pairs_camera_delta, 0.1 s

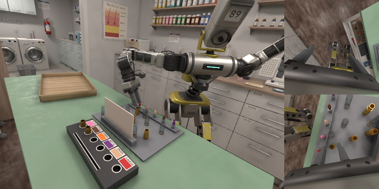R -25 41 748, 31 93 21, -35 31 -88, 36. L 632 -78 602, -9 92 37, -99 -6 -9, 110. Base. Camera 398, 9 -92 -37

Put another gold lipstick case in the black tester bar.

R: position x=-1 y=+19 z=+9 | base forward=+0 left=+0 turn_left=+0.0
